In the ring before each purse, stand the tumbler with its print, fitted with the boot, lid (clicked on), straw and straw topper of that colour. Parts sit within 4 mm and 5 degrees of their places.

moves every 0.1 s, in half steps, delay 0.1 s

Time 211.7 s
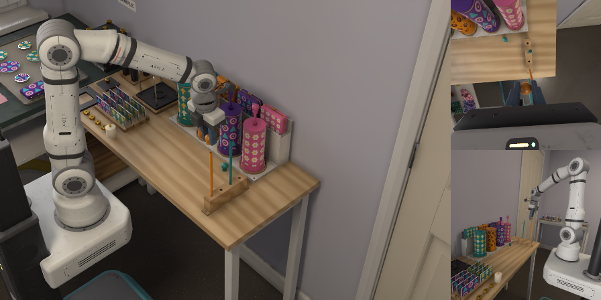C541 R490772574506600506566500425022e404676550

R505514478
R505522480
R504526488
R502524494
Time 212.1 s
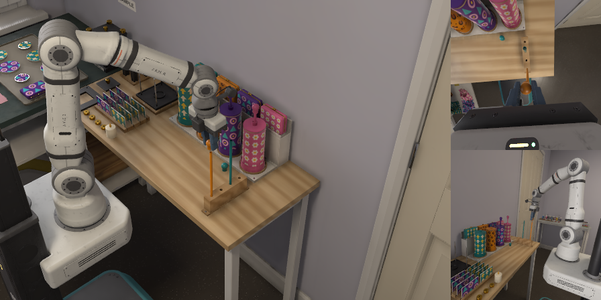C541 R491775570506600506567501425022e405677549

R500524498
R500522500
R500520502
R498518502
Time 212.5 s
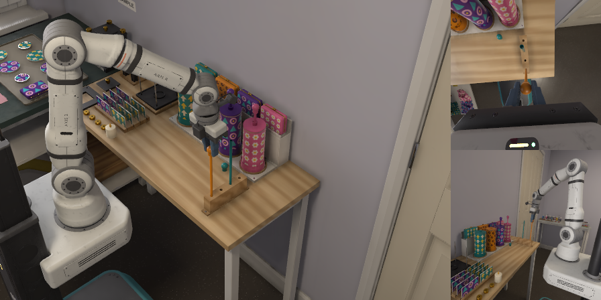C541 R491780570506600506566500425022e407677550

R498514500
hold
R500510500
hold
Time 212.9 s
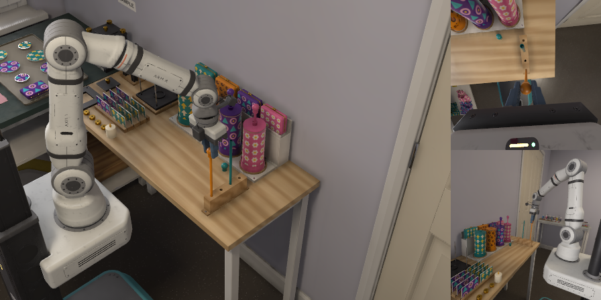C541 R491781570507600506566500425022e408677550

R500508500498500500506
R500498500
R498484500
R500456500
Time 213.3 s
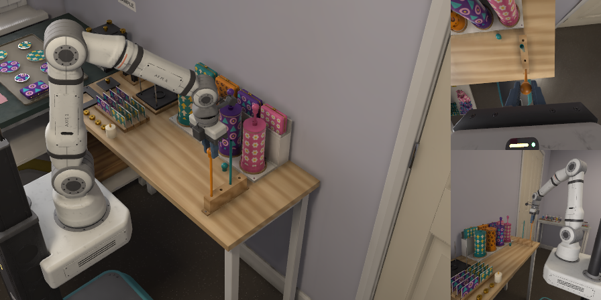C541 R491781570506600505566500425022e408677550

R498432502
R500428506
R500434518
R501440544
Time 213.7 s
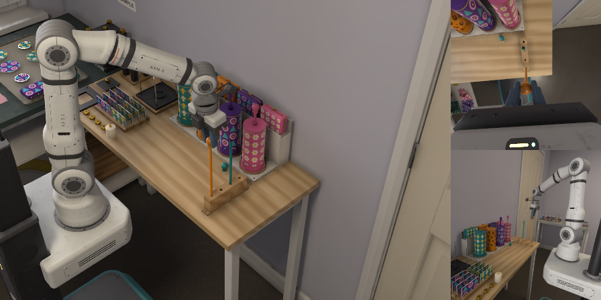C541 R491769570507600505566499425022e402676549

R502442570
R502442590
R505442600
R505444604
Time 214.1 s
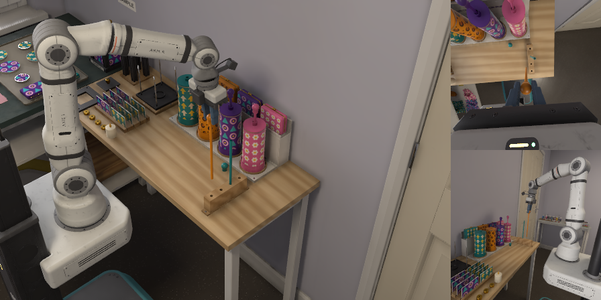C541 R491757583507600505566499425022e402676550

R503448606
R503448606
R503450606
R503452608
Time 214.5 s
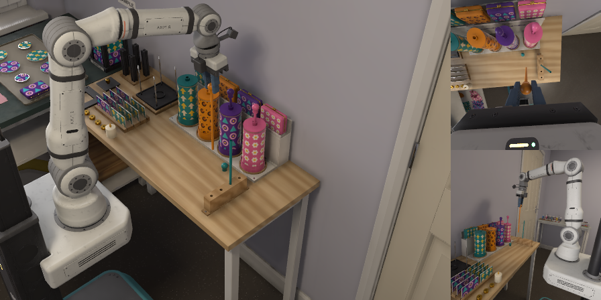C541 R492745605507600505567499425022e408677555

R503454608
R503456608
R501458606502500500500
R500462594
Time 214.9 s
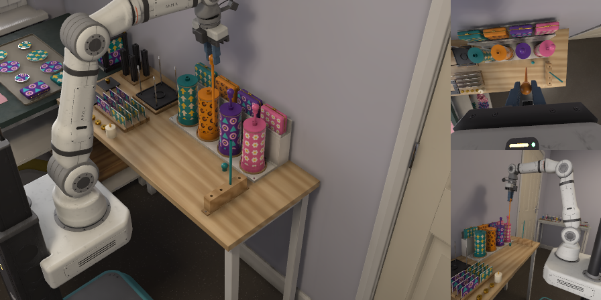C541 R493735628506600505567499425022e417680566

R500466578
R501476554
R501486534
R500494514
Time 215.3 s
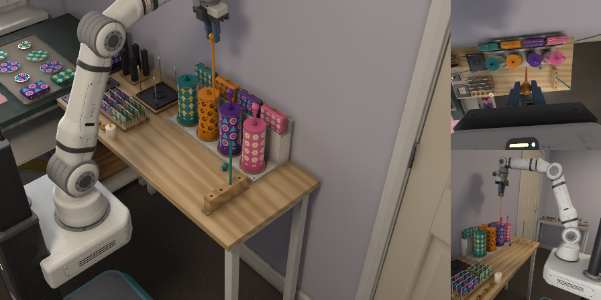C541 R493728644506600505567499425022e424685576

hold
hold
hold
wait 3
R496500510502500500490
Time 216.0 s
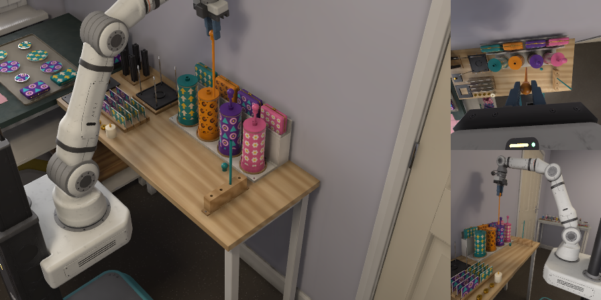C541 R493728646507600505567500425022e425685578

R493500524
R485500544
R482502559
R480506561
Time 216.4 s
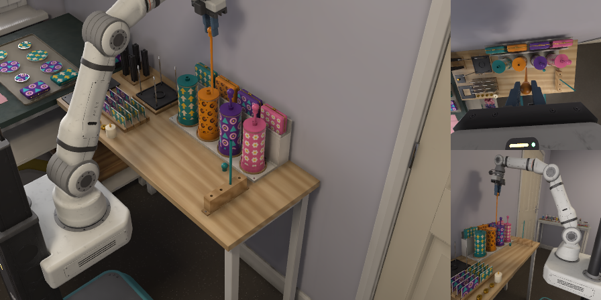C541 R491728653507600506567500425022e425686580

R483510550
R489518530
R496526510
R500528500
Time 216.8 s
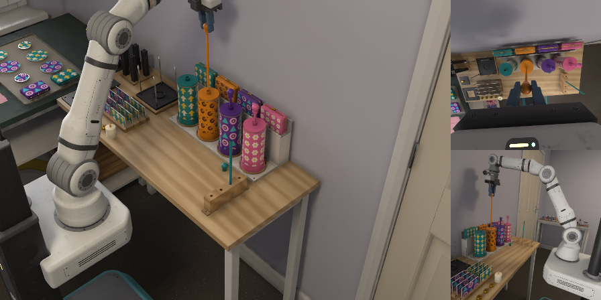C541 R488731662507600506567500425022e427690587

R500528498
R500544500
R500564500
R502584500
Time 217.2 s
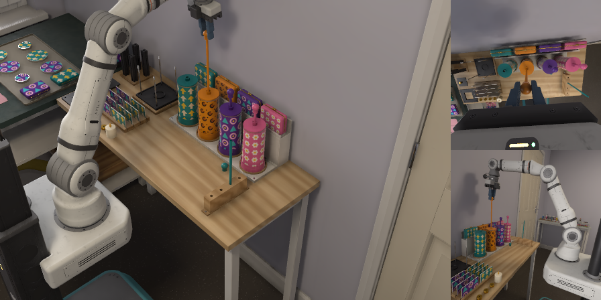C541 R488738661507600506567500425022e426689586

R502594500
R502600498
R502602498
R500600498
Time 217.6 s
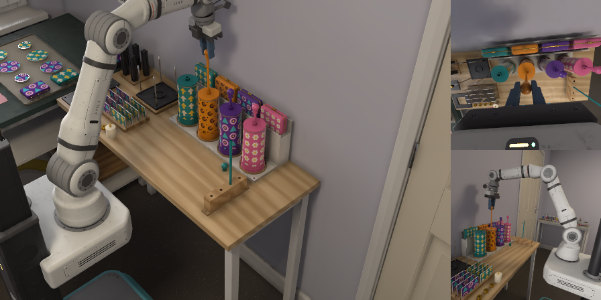C541 R488757661507600506566500425022e426689585

R500596498
R500578500
R500560500
R500542500
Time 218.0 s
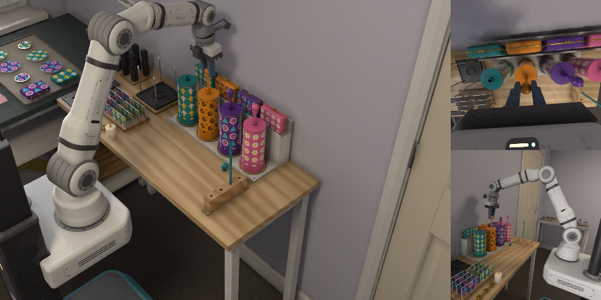C541 R488773661507600506566500425022e427690587

R500530500
hold
R500508500
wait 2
R500506500498500500514
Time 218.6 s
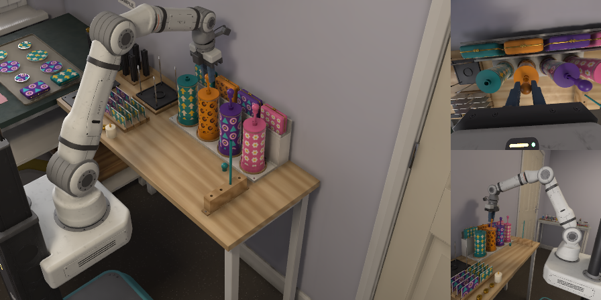C541 R488778661507600506566500425022e428691588

hold
hold
hold
hold
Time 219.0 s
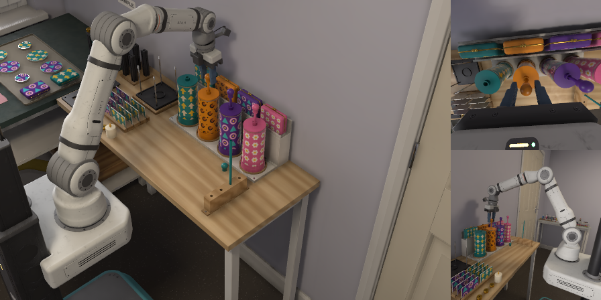C541 R488779661507600505566500425036e428691589

hold
R500494500
R500484498
R500476498
R498470496
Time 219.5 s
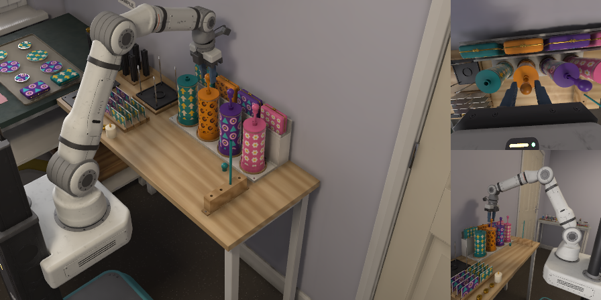C541 R488777661507600505566500425036e428691588

R490482488500500502504
R479504477
R471532463
R463554453498498502500
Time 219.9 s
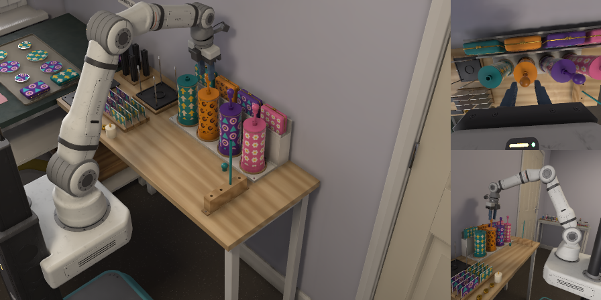C541 R486774658506600506566500425037e426689586

R461568445
R462578437496500502500
R474580431496500502500
R490580426498500504500
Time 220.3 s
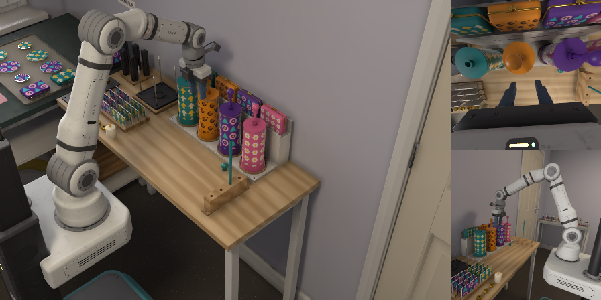C541 R478788647505600504567500426040e423686581

R514576424498500504500
R534570421
R550564423496500502500
R558560426496500502500
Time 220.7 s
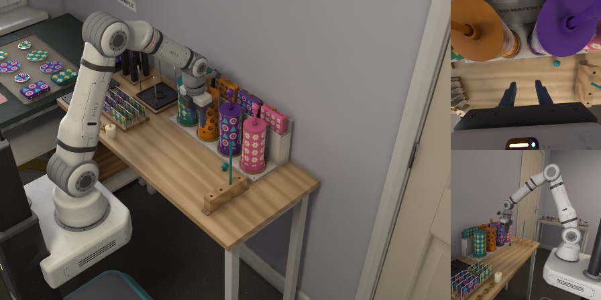C541 R480804631503600503567500426040e427686579

R564560434496500502500
R567562444498500502500
R561564460498500502500
R551562479
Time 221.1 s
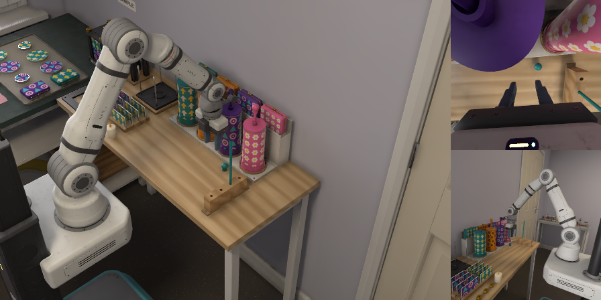C541 R493816617500600501567500426040e439692579

R538552493
R522536497
R508520500
hold
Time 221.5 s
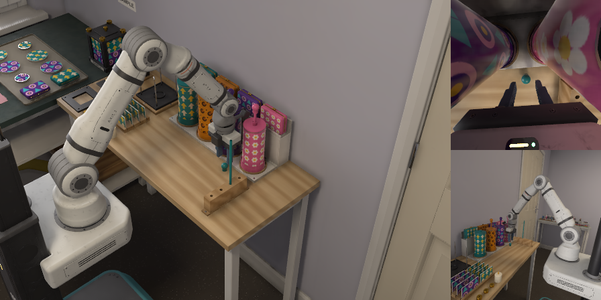C541 R501828615500600500567500426040e449699581

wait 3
R500500500
hold
hold
R500506500
R500516500
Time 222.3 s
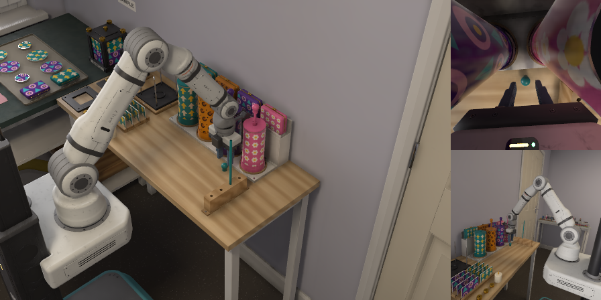C541 R501829615500600500567500426040e450699582

R498532500
R498540500
R500536500
R500524500
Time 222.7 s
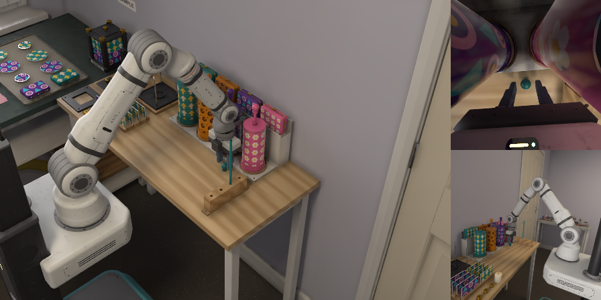C541 R501834615500600500567500426040e452702584

R500510500
hold
hold
R500500500500500500496
hold
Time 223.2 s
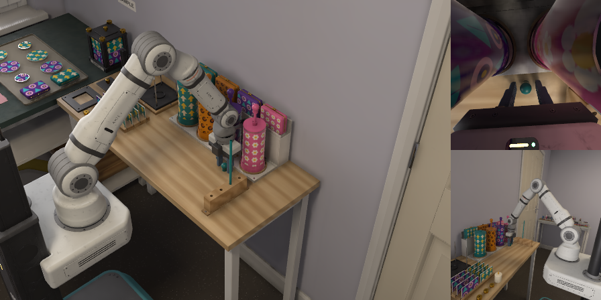C541 R501837615500600500567500426040e454704585

hold
R500500500500500500496
hold
R500500500500500500496
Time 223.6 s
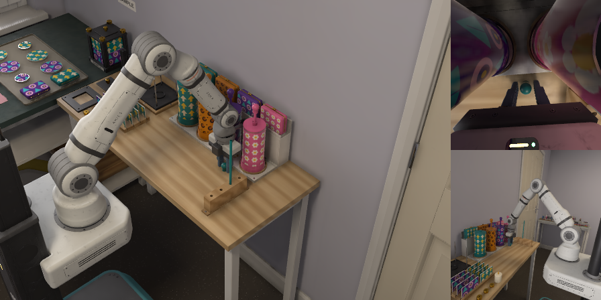C541 R501838615500600500567500426032e454704585

hold
R500498500500500500496
hold
R500500500500500500496
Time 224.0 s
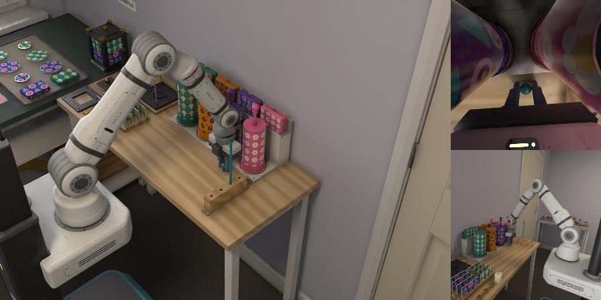C541 R501838615500600500567500426024e454704585

hold
R498500498500500500496
R498494498
R500486500
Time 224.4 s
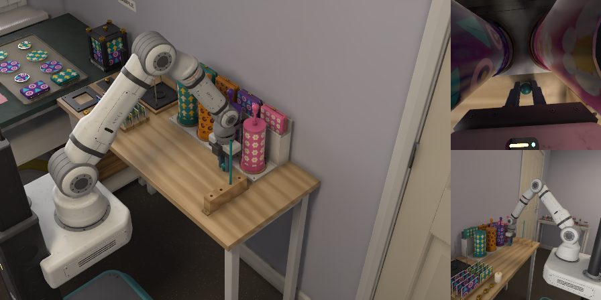C541 R501838615500600500567500426023e454704585

R500470500
R496450496
R490430490
R486414484
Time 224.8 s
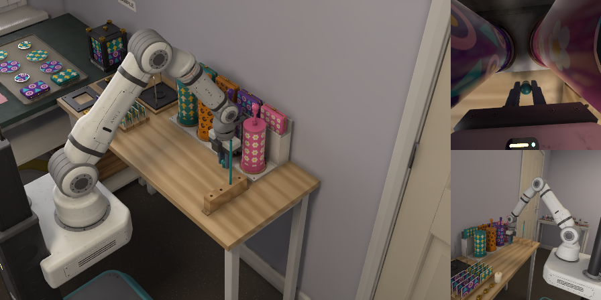C541 R501832614500600500567500426023e451701583

R487404478
R491400474
R499400468
R507402460
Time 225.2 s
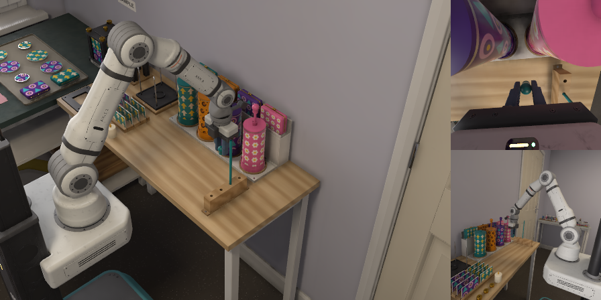C541 R498813610500600501567500426023e440691574

R511406452
R515410448
R515412448
R517412448
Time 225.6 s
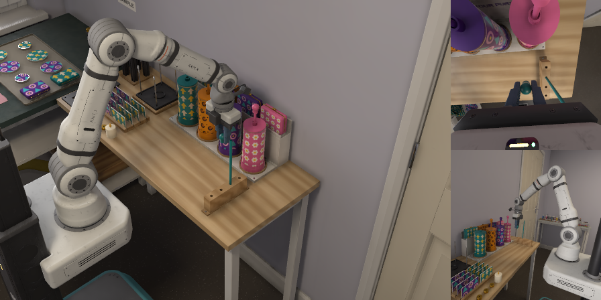C541 R500793601500600501567500426023e430684565

R515422450
R513434456498500500500
R509454466
R507472476
